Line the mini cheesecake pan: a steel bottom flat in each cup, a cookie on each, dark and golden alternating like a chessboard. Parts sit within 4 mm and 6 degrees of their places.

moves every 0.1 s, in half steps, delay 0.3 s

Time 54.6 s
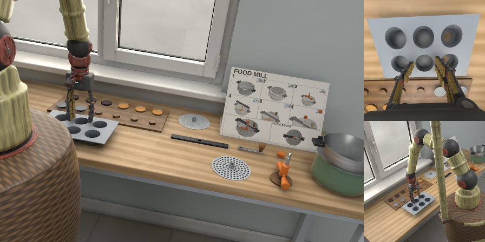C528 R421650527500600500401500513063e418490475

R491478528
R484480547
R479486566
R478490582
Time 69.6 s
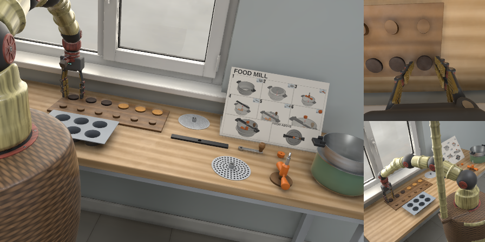C528 R394657589500600500401500513063e403534498

hold
R499496497500500500483
hold
hold
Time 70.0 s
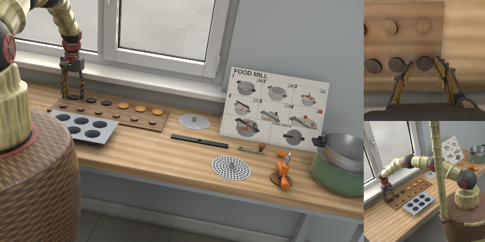C528 R394657589500600500401500513063e403534498

R502494497
hold
hold
R501494496
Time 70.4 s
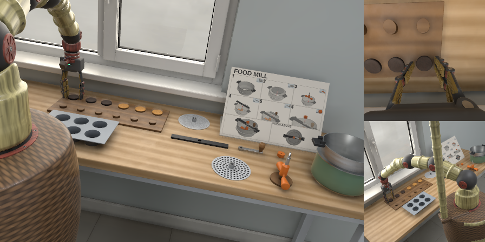C528 R394657590500600500401500513054e403534498

R501482496
R500468493
R500452483
R503446463
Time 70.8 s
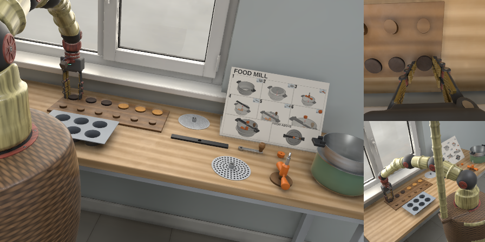C528 R394657589500600500401500513048e403533498

R505450436
R506466407
R506482392
R507492391
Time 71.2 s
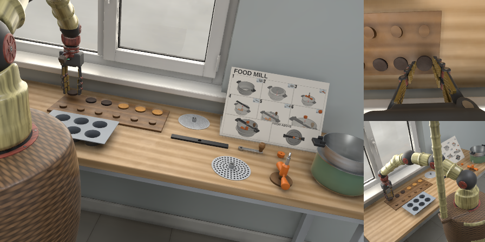C528 R394648585500600501401500513048e403518494

R507498391
R508496394
R508496394
R507496391
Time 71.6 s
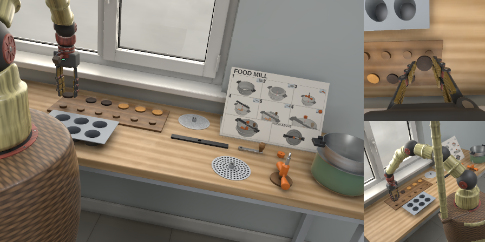C528 R396645562500600501401500513048e403501484

R507496391
R508496394
R508500396
R506502402
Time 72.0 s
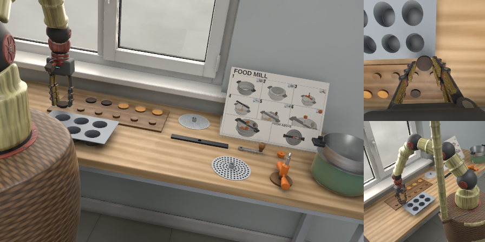C528 R397645539500600501401500513048e404490475

R504508420
R504514437
R504518459
R503516478
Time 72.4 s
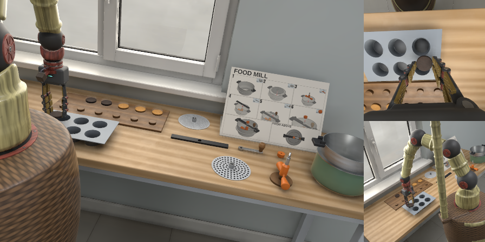C528 R399646518500600501401500513048e404484468

R500510490
R501504496
hold
hold
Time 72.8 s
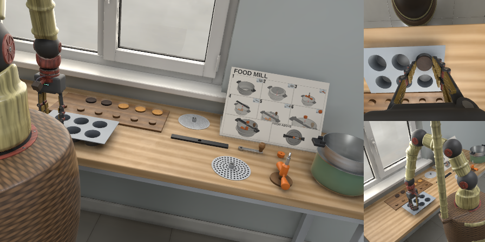C528 R399650511500600500401500513048e404485468

hold
R499496497500500500515
hold
hold
hold
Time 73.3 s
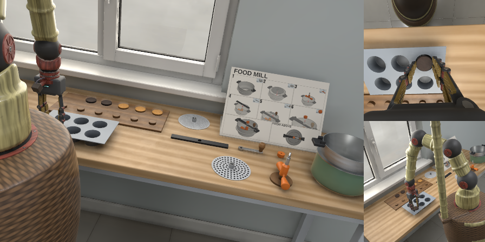C528 R399651511500600500401500513048e404485468

hold
hold
hold
hold
R502492501
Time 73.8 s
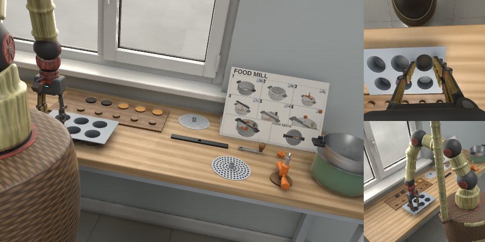C528 R399651511500600500401500513057e404485468

R503482509500504500500
R506478526500508500500
R510478546500512500500
R516484569500514500500
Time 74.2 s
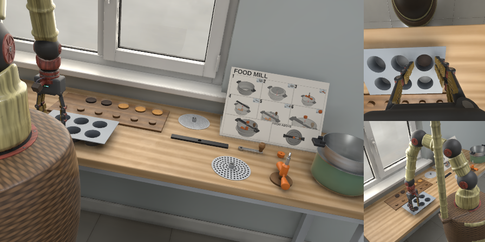C528 R399650511500600500401500513063e404485468

R520490591500514500500
R522494602500514500500
R522496605502514501500
R522496602503514499500
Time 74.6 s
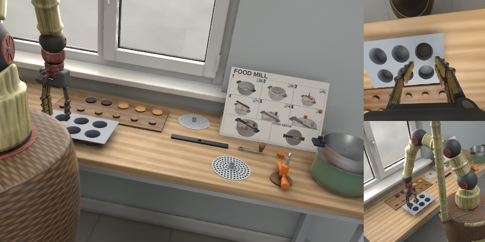C528 R401646521500600500402500521063e406486470

R523496601503516499500
R522494602503516499500
R522496602503514499500
R523498604503514499500
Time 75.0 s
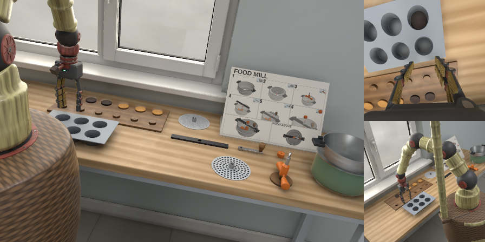C528 R407646547500600499406500533063e410497481

R522500602503514499500
R520506594503514499500
R517514577503514499500
R511520554503512499500
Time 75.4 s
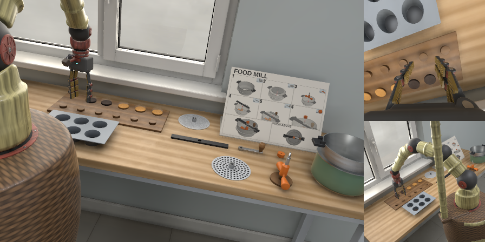C528 R412647570500600499410500543063e413511491

R507522529503510499500
R503518509503506499500
R500508500
R499500497
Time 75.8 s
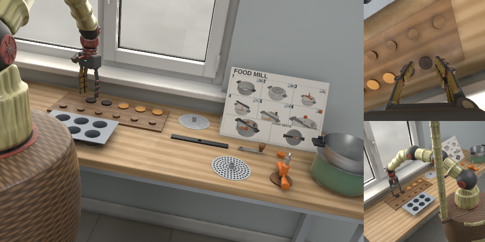C528 R415651586500600499415500552063e414525496

hold
hold
R499508497
R499520497
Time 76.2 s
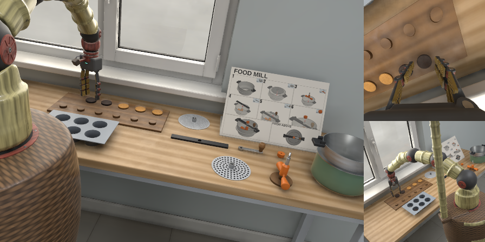C528 R415653587500600500415500553063e414527497

R501518496
R501508498
R501498498
hold
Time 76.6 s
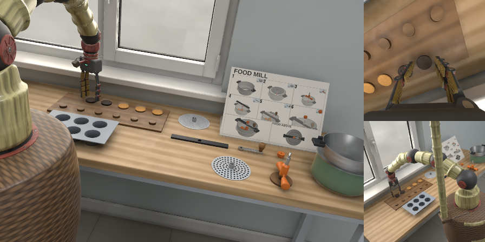C528 R415656587500600500415500553063e414529497

hold
hold
R501496496500500500483
hold
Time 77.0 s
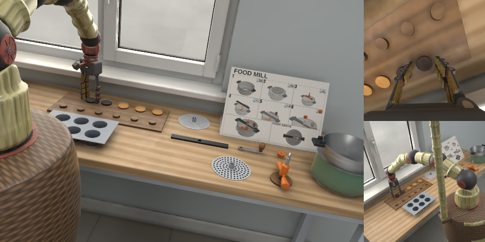C528 R415657587500600500415500553063e414530497

hold
hold
hold
hold
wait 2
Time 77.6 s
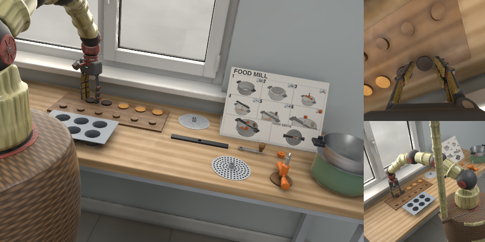C528 R415657587500600500415500553056e414530497

R499494497
R499484497500498500500
R501470496500496500500
R502456487500492500500
R503448471500488500500
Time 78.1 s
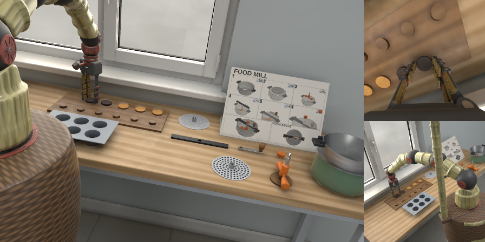C528 R415657587500600500415500553048e414530497

R506452441500486500500
R508464418500484500500
R508480404499484502500
R509490402499484502500
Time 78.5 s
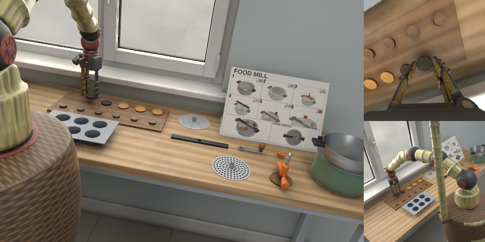C528 R415648583500600500412500547048e414516493

R509496402497484501500
R509496402498486499500
R509496402498486499500
R509496402497484501500
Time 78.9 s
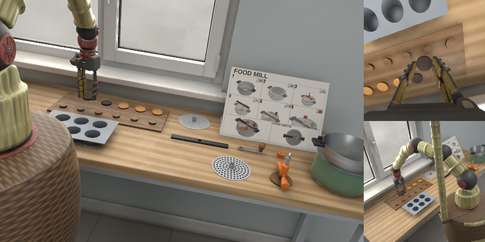C528 R417645563500600501407499536048e415501485

R509500406497484501500
R508504414499486502500
R507510427500486500500
R505514443498488499500
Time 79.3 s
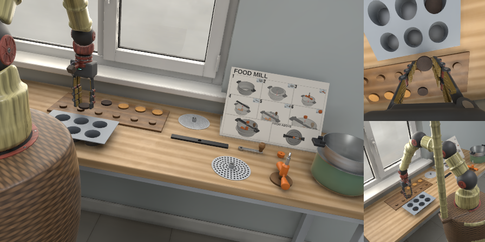C528 R419645545500600501404500526048e416493479

R503516463498490499500
R501514481
R501510491499498502500
R501502496499498502500
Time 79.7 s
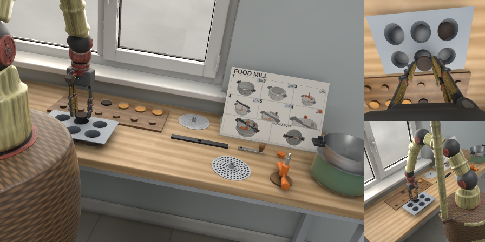C528 R420648529500600501401500516048e417489474

hold
R501496496
hold
hold
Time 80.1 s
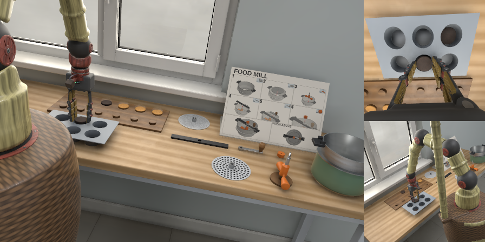C528 R420651527500600500401500513048e418490474

R501496498501500498515
hold
R499496497500500500500
hold
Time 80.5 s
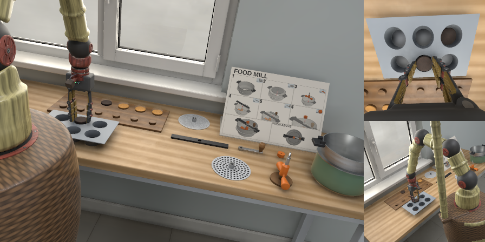C528 R421651527500600500401500513048e418490474

hold
hold
hold
hold
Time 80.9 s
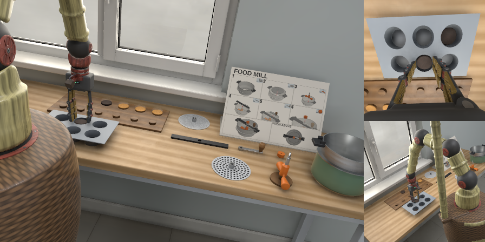C528 R420651527500600500401500513053e418490474

R501496498
R502488504
R504478512
R507476532
R513480552
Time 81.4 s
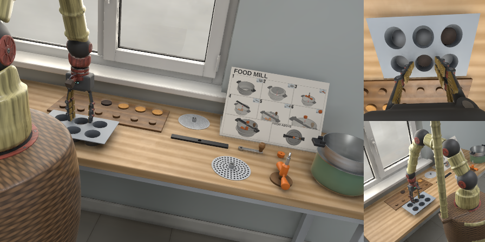C528 R420651527500600500401500513063e418490474

R517486575
R519492588
R520494594
R521496592
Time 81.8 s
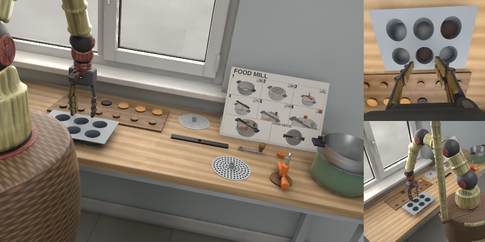C528 R422647536500600500401500513063e419492477

R521496592
R521496592
R520498594
R520504591
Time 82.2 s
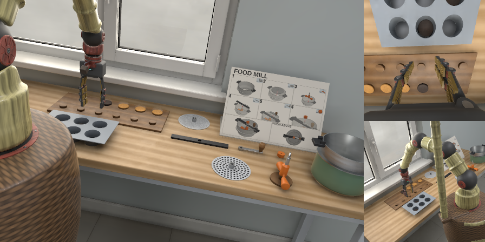C528 R427646557500600499401500513063e421502485

R517512577
R515520559
R509522536
R504520515
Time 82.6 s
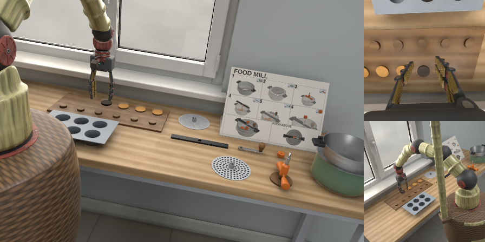C528 R431647575500600499401500513063e423514492

R501510503
R499502497
R501498496
hold
